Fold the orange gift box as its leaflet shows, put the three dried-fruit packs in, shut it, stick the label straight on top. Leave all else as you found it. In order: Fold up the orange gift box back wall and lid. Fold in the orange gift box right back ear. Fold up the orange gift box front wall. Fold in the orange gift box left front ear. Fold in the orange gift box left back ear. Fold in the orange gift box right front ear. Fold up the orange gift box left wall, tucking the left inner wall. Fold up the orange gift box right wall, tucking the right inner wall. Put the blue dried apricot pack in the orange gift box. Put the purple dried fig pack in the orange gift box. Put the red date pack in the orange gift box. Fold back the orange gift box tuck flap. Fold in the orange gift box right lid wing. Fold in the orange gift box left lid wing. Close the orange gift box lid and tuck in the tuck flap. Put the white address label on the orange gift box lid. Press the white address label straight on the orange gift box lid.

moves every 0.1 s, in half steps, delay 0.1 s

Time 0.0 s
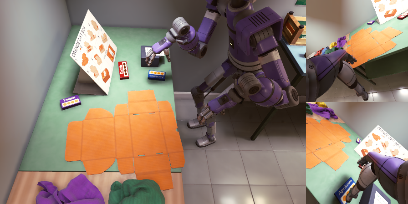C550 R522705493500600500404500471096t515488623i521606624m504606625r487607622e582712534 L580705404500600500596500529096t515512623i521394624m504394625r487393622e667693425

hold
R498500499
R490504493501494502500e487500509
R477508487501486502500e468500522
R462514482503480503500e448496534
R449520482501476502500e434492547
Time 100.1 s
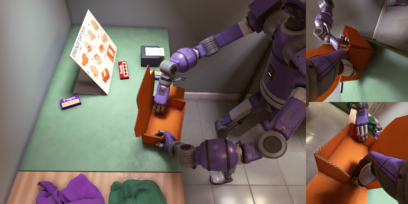C550 R529737437504600504465505407012t515533624i521560624m504559624r487563622e588686506 L521733380437577512483502401004t510445621i521426625m504425625r488424621e613671349

hold
L498544501
L498546501
hold
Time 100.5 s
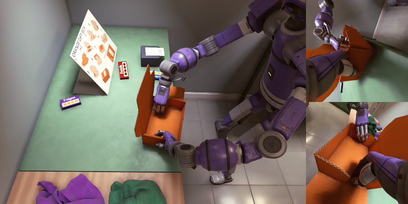C550 R529737437504600504465505407012t515533624i521560624m504560624r487563622e588686506 L521733380437577512484502401004t510445621i521426625m504425625r488424621e613672349

Rm500503501
hold
hold
L498546499t507492497i499502500m500503500
Lt506495498i499501500m500502500r500502500
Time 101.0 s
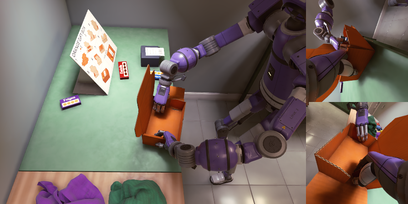C550 R529737437504600504464505407012t515533624i521560624m504560624r487563622e588686506 L521733380437577512484502401004t510445621i521426625m504425625r488424621e613672349

Rt500502500m500499501r500495500 Lt506497499i500499500m500501500r500501500
Rr500493500 L500546500t506498500i500499500
Lt506499500i500498500
L501548498t506500501
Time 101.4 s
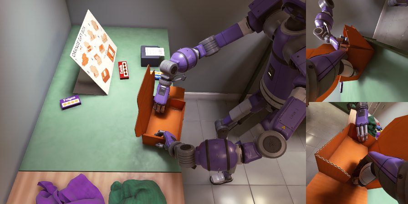C550 R529737437504600504465505407012t515533625i521561624m504559624r487558622e588686506 L521734380437577512484502401007t510446622i521425625m504425625r488424621e613672349

Li500498500m499500500
L501546498t505500500
Lt503499500
hold
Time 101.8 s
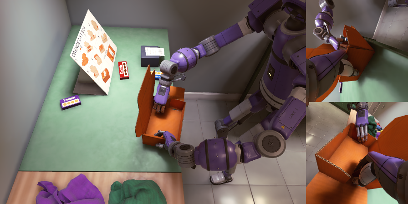C550 R529737437504600504465505407012t515533625i521561624m504559624r487556622e588686506 L521734380438578512483502401009t513448623i521423625m503425625r488424621e612672350

Lt503499500m501500500
Lt503498499
L500534500494502505500t503493498i500502500m501501500r500501500
L499522502494502500500t503492497i500503500
L499512504496502499500m500502500
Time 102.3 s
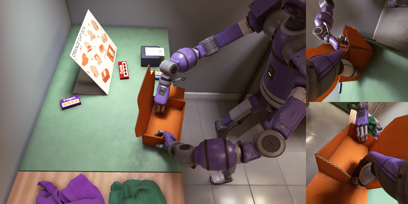C550 R529737437504600504465505407012t515533625i521560624m504559624r487556622e588686506 L522734380439579512483502401009t513448623i521423625m504425625r488425621e612671350

L502504507497502497500r500501500
L519502508497492497500e522490477
L536502507498482499500r500501500
L547502504500478500500r500501500
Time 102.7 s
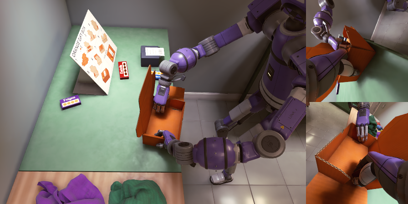C550 R529737437505600505465506407012t515532625i521559624m504558624r487556622e588686506 L522734380442581509485500401008t514449623i521425625m504426625r488425621e613670348

L546504506502478501500t501492497
L529504507502486501500m500501500
hold
Ri500504501r500502500 L503504503
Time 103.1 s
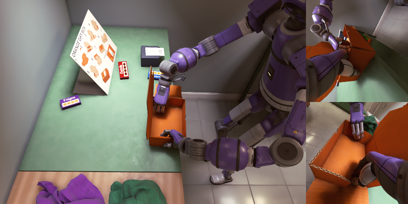C550 R529737437505600505465506407013t514530625i521559624m504557624r487556622e588685506 L531733380441581500500500400008t514449623i521425625m504426625r488425622e623668340

Rt501501499m500505501r500507500 L503506503501500498500
hold
L501504502
Lt501493497
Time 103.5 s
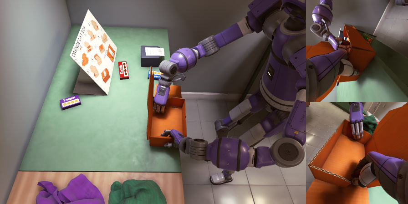C550 R529737437505600505465507407014t514530625i521559624m504558624r487561622e588685505 L531734380441581500500500400008t513449623i521426625m504426625r488425622e623668340

L501498504t501498499m500501500
L501490504t500501500m500499500r500499500
Rt501504500i500504502 L501486504t500501500i500498500m500498500r500498500
Rt501505499 L501484504t499501500i500497500m500497500r500497500
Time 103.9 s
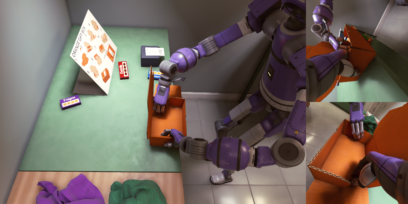C550 R529737437505600505465506407014t514530624i521559623m504559623r487563622e588685506 L531732381441581500500500400011t514451624i521425625m504425625r488425622e623667339

Ri500503501 L501480502t499501499i500496500m500497500r500497500
Rt501504499 L501474502t499504498i500495500m500495500r500495500
Rt501505499i500504501m500499501r500493500 L508450507501502490500t500517498i500489500m500490500r500490500
Rt501502500m500503502r500501500 L514426510500504479500t502529498i500485501m500486500r500486500
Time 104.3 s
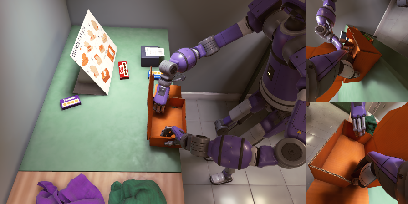C550 R529737437505600505465506407013t514531624i521559624m504559624r487563622e588685506 L531728382441581500500500400018t514454624i521421625m504422625r488422622e624665338

L511428526500504473500t502539498i500482501m500483500r500484500e473456492
Rt501505499m500499501r500497500 L505450552501504471500t501525501i500489500m500489500e458470508
L498478577503504470500t500511502i500497500m500496500r500496500e441490528
Rt501504500 L490506589502502471500i500502500m500502500r500502500
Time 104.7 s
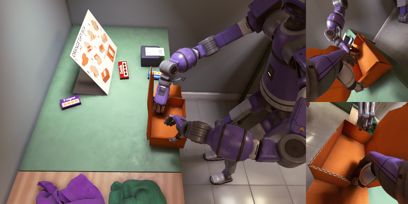C550 R529737437505600505465506407013t514531624i521559624m505559624r487562622e588685505 L535714388456590502497500400073t515491623i521402626m504404625r488404622e619657336

R503508505 L485544571499500475500i500504500m500504500r500504500
R504496507502500501500i500504502m499501502 L483574543498500480500i500504500m500504500r500504500
R507490512500490508500t500495501i500510503m499508503r500508501 L485584521498500485500i500504500m500504500r500504500
R509488517497478518500t500478501i500522502m500519502r500520502 L490574512499500491500i500504500m500505500r500504500
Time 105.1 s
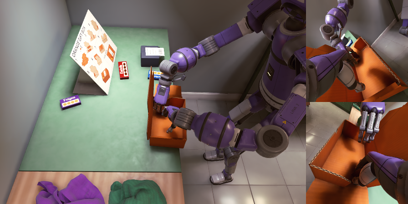C550 R529737438505600506465507407011t515534625i521562625m504558625r487556622e589686506 L533722402473596502496501400070t515491625i521406626m504407625r488407622e607661347

R512488522497472524500t500466500i500530500m500530501r500532501 L496556505499500496500i500504500m500505500r500505500
R514486523497472524500t500470499i500525499m500530499r500532498 L499538502i500505500m500505500r500505500
R516460515497480516500m500519498 L498526499i500505500m500504500r500504500
R516434509t500493499i500505499m500509498 L500524500i500505500
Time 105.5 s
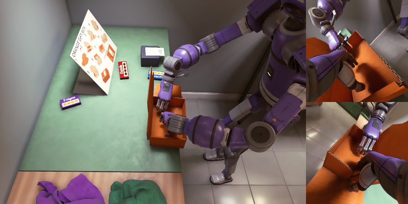C550 R531734442488599503482501402069t515504626i521591626m504587627r487587624e592686515 L532734404478597501496500400064t515491625i521411626m504413625r488413622e604666354

R517424507498500499500 L500524500
R519432512495508496500 L501524498
R521458521490518491500 L502518499
R522482532488528486500 L502518499
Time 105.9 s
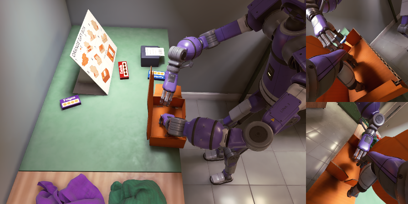C550 R534719444486599501483498401083t515498625i521596625m504596625r487596621e592684521 L531737404477597502496501400061t515491625i521416625m504415625r488415622e604668355

R521496536486532485500
R521498536483532487500 L501518498496500499500
R522500536481532486500 Li501499500
R522500538483532487500 Lt501499500
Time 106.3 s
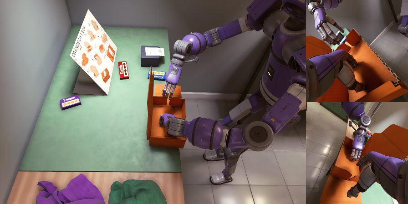C550 R540716451495600492462490408083t515497624i521596625m504596625r487596621e600686529 L531737404477597502496502400061t515492625i520416625m504415625r488415622e604668355

R522502538484532485500
R522502538484532485500
R522500536483530487500
R522500538483532487500 Lt501498500i502499501
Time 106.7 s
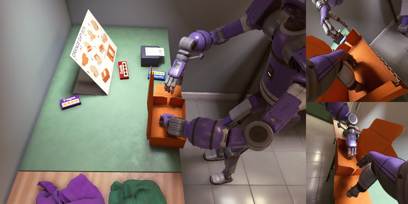C550 R545716458501598480440485422083t515497624i521596625m504596625r487596621e611688537 L531737404477597502496501400061t515492624i521416625m504415625r488415622e604668355

R522502538484532485500
R524502537484532485500
R525502535483532487500
R524506532485532487500
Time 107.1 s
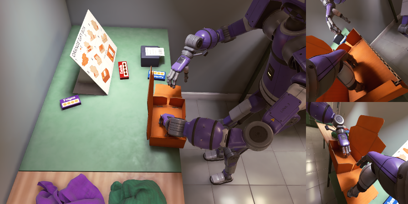C550 R552716467505594465420483442083t515497624i521596625m504596625r487596621e626689545 L531737404477597503497502400061t515491624i521416625m504415625r488415622e604668355

R525512528485532487500
R525516522483530487500
R527520514483530487500
R526522510484530485500
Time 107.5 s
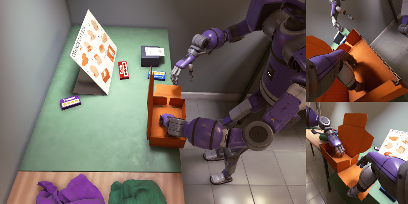C550 R557718472504588453408485465083t515497624i521596625m504596625r487596621e640690545 L531737404477597503497502400061t515491624i521416625m504415625r488415622e604668355

R526524510486530485500
R528526511485532487500
R531526509483532487500
R529526509483530487500
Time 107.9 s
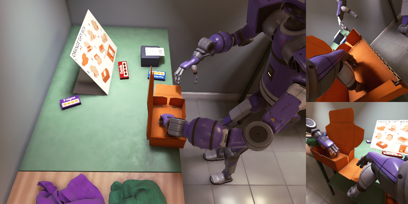C550 R562722473501583444402491485083t515497624i521596625m504596625r487596621e650693542 L531737404477597503497502400061t515491624i521416625m504415625r488415622e604668355

R526526510485530487500 Li501498500
R528524511485532487500 Lt500498500
R529524509485530487500
R529526509485530487500
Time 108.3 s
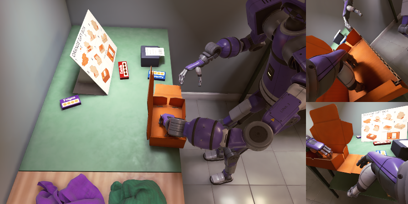C550 R569727475495575434400500509083t515497624i521596625m504596625r487596621e665695534 L531737404477597502497502400061t515491624i521416625m504415625r488415622e604668355

R528526511484530485500
R527524508485528487500
R517516505490520491500
hold
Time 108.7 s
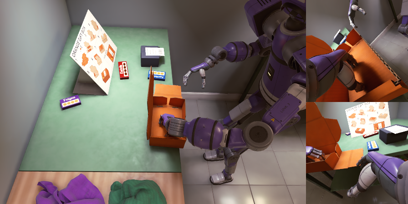C550 R575731477487568428405512529083t515497624i521596625m504596625r487596621e677694524 L531737404477597502497502400061t515491624i521415625m504415625r488415622e604668355

Li501499501
R498500499 Lt501498500
R498500499500500500500
hold
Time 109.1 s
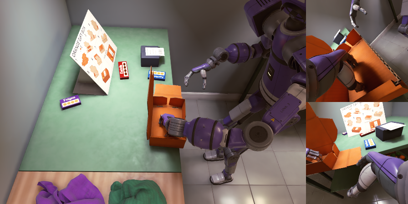C550 R576732477485567427406514532083t515497624i521596625m504596625r487596621e679694522 L531737404477597503496502400060t515491624i521416625m504415625r488415622e604668355

R496520501 L502518499
R492562506
R481580507
R464560508502500501500 Lt501499500
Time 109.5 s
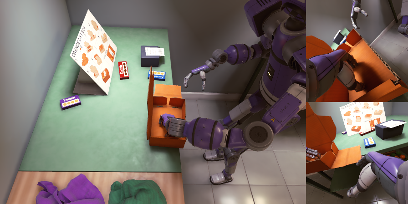C550 R575738477485567427406514532083t515497624i521596625m504596625r487596621e678695522 L531737404477597503496502400060t515490624i521416626m504415625r488415622e604668355

R450528506504498499500
R448496501505496497500
R452466498507494498500t500501500
R469436493510488501500
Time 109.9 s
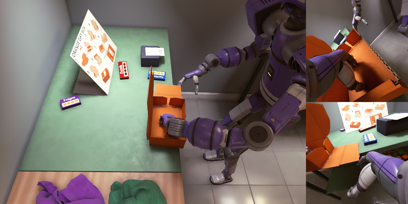C550 R566745478487568428406514531083t515497624i521596625m504596625r487596621e668699523 L531737404477597503496502400060t515490624i521416626m504415625r488415622e604668355

R483420488512480502500m500499500r500498500
R488424486514474502500t500506501i500497500m500497500
R488438486518472503500t500515501i500492501m500495500 Lt501500500
R486448485520468504500t501524500i500487501m500493500 Li501498500
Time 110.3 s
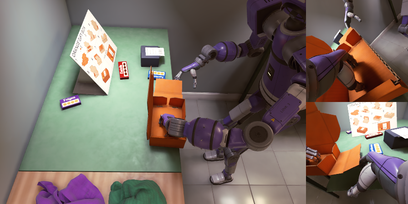C550 R562731477495574433403511520080t515499625i521594626m504595625r487595621e660699528 L531737404477597503496502400060t515490624i521416626m504415625r488415622e604668355

R484454483520466504500t500496499i501503499m500501500
R484458483519466506500i501508499
R484462483519466506500t499487499i501510498m500501500r500497500
R484468483519466508500t500496499
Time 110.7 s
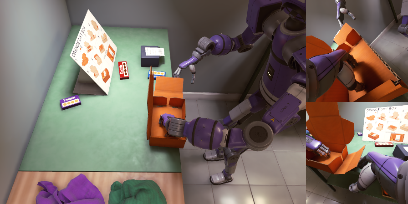C550 R560721474506583445400506499070t515506625i521589626m504593625r487595621e646697536 L531737404477597503496502400060t515491624i521416625m504415625r488415622e604668355

R482472484518466510500i500503499 Lt501500501
R482476484517466512500
R482480484517468513500i500502500
R480480483517468513500
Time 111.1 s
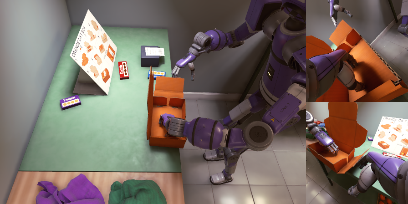C550 R557715471512590459403501475075t515502624i521593625m504591625r487592621e633694540 L531737404477597502497501400060t515490625i521416625m504415625r488415622e604668355

R482482484517466513500i501500500
R482482484517466513500
R482484482515468513500t500503500i500498500r500498500 Lt501501500
R481486482514468517500t500509501i500494501m500497500 Li502498500
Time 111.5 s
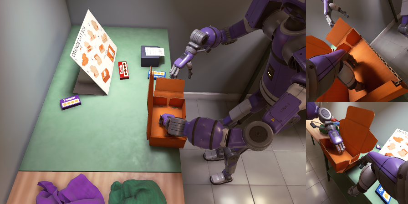C550 R553711468510596475414496450075t515502624i521593625m504591625r487592621e619690541 L531737404477597502497501400060t515490625i521416625m504415625r488415622e604668355

R481490482511468518500t501517500i499490501m500495500 Lt501501499
R482492484509470519500t500499500i500498500m500498500
R482494484509468519500t500495500
R482494484511468520500i501505499 Lt501501500
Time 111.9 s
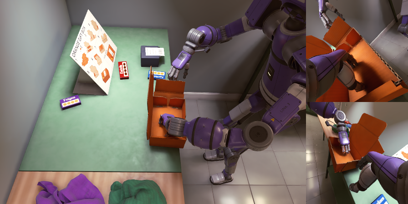C550 R549709466503599484426491433057t516514625i520585626m504588625r487590621e614688540 L531737404477597502497501400060t515490624i521415625m504415625r488415622e604668355

R481492482509468519500t500499500i501501500m500499500r500497500
R482494482506468521500m500498500 Li501498501
R482496484504468522500i500499500
R482498484504470522500
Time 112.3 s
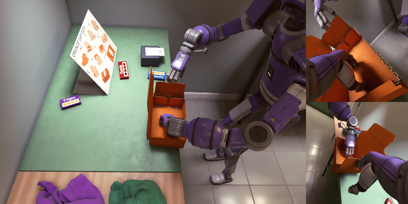C550 R545707462491599490446487417066t515507625i521587625m504588625r487588621e609685539 L531737404477597502497502400060t515491624i521416625m504415625r488415622e604668355

R480498483501470523500 Li501498501
R480500483499468523500e490500493
R480500483499470523500 Lt500501501
R479502481500472521500m500501500
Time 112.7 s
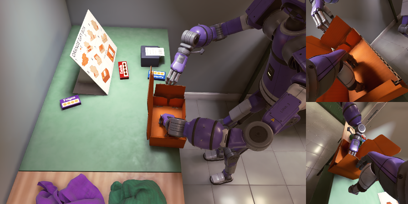C550 R541707459477597488469481407064t515507625i521587625m504586625r487587621e606684539 L531737404477597503496502400060t515491624i521416626m504415625r488415622e604669355

R478506475498476520500
R476514468493484517500
R479520460486492512500t500501500i500498500m500499500r500499500 Lt500502500i501498500
R486526456477498508500t500505500i500496500m500498500 Lt500496500i500502500m500502500
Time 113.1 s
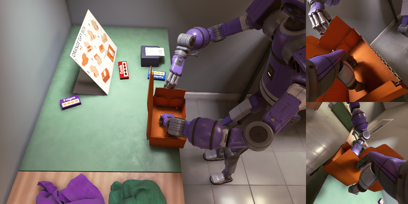C550 R536708454466592481489476404064t515507625i521587625m504586625r487587621e604685536 L531737404477597502497502400060t515491625i521416626m504415625r488415622e604668355

R492532458474500504500t500512499i500494500m500496500r500498500 Lt500490499i500506499m500504499
R495538461480502502500t500501500i500502500m500499500 Lt501486498i500508499m500505499
R495540461t500498500i500503500r500498500 Lt501488499i500507500m500502500
R496538465502500499500i500505500 Lt501495499i501504500
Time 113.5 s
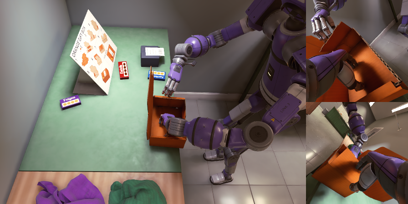C550 R534714444462586466491460409053t515513624i521580625m504583625r487585621e607692529 L531737404477597502497501400050t514483624i520417625m504419625r488415622e604669355

R497530474507500498500i500505501 Lt501502500i501502500m500498500
R497516489 Lt501504500i501501500
R499506498 Lt501506501m500498500
R498502499502500501500 Lt500507501i501500501
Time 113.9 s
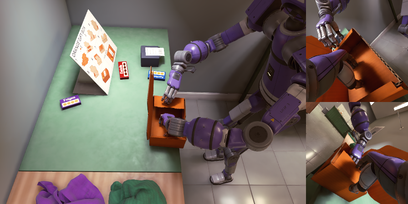C550 R534719440463587468490462408059t515510625i521585626m504584625r487584621e606693526 L531737404477597503496502400048t515481623i520417625m504418625r488415622e604669355

hold
Ri501499500 Lt501507501m500499500
R499506498504500499500t500501500m500499500r500499500
R500516494518502501500t500503500i500501500
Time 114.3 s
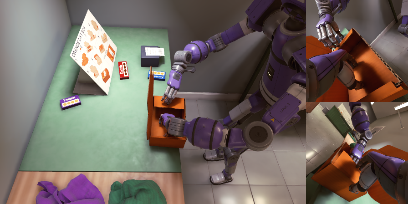C550 R534719440462587468491462408059t515510625i521585626m504584625r487584621e606693526 L531737404477597503496502400053t514485624i520417625m504417625r488415622e604669355

R499528491532502505500t500510500i500497500m500497500r500498500
R499536496534504512500t501521497i500490499m500494499 Lt501504500i500499500
R502542501533504516500t501524496i500486499m500493499r500496500
R503548503532504518500t503533490i500479497m500490498
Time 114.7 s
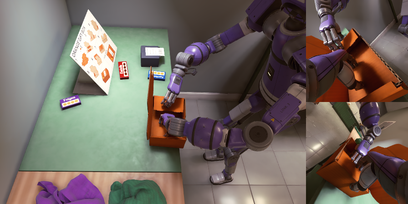C550 R534723439458590485490479403050t515517624i521584626m504581625r487583621e605693523 L531737404477597502496502400054t514486624i520417625m504416625r488415622e604669355

R503552503526502518500
R499550502517500512500t507528491i499482497m500495499
R498542499509498505500t509529490i499478494m500490498r500497500
R497536497t510526493r500492500
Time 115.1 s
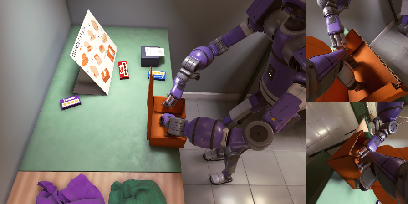C550 R534729442446584503489496401025t508533618i521574625m504571623r487580621e607695521 L532737404477597502496501400056t514488624i519417625m504416625r488415622e603669356

R495534496503498497500t511523494
R493532496i500487496
R494532498t511521494m500497499
R494530500
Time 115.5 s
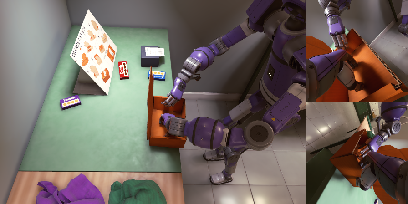C550 R534729443444583504489498401015t506537617i521568624m504566622r488572621e608695521 L532737404477597502497501400056t514488624i519417625m504416625r488415622e604669356

R493530502504498495500
R493530504
R494530505
R494528506
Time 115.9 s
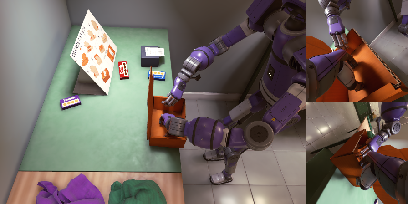C550 R534729444444583504489498401014t507539617i521570624m504568623r488572621e608695522 L532737404477597502497501400056t514487624i519417625m504416625r488415622e604669355

R493528508
R493526508505500497500
R495526511
R495524511t511520493i499478494m501488498r500499500
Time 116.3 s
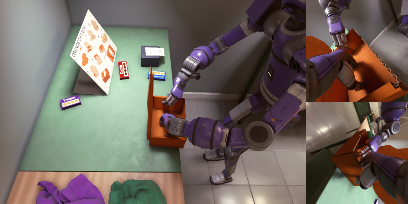C550 R534729445444583504490498401014t507542617i521572625m504570623r488572621e608695523 L532737404477597502497501400055t514487624i519417625m504416625r488415622e604669355

R494522513503500497500t511520493r500495500
R493522515
R495522515504500499500
R495522517t510519492i499476493m500486496r500494499
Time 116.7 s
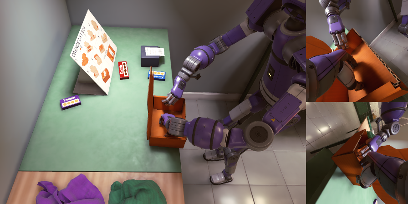C550 R535729445443582504490498401013t508543617i521573625m504571625r487569622e609695524 L531737404477597502497501400055t514487624i519416625m504416625r488415622e604669355

R495520517
R494518519
R494518521505502497500
hold
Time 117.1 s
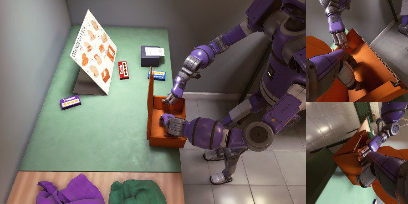C550 R535729446443582504491498400013t508545617i521574626m504572625r487569622e609694525 L531737404477597502497501400055t514486624i520416625m504416625r488415622e604669355

hold
hold
R495518515
hold
R495514517
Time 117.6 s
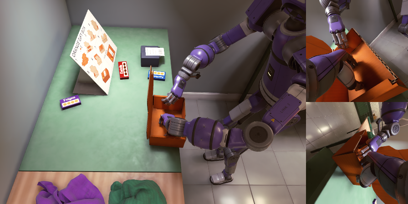C550 R535729446442582504491498400013t508545617i520574626m504572625r487569622e609694525 L531737404477597502497501400056t514486624i520414625m504416625r488415622e603669355

R497510518
R496506520r501493498
R495504517
R495502515
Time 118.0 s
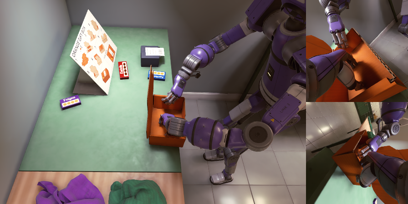C550 R535728447443582505491499400013t509545618i521574626m504571625r487569622e609694526 L531737404477597502496501400057t514486624i520412625m504416625r488415622e603669355

Rt509521490i500473492m500484495
hold
hold
Rt508521489i498481493m501487496r500494498
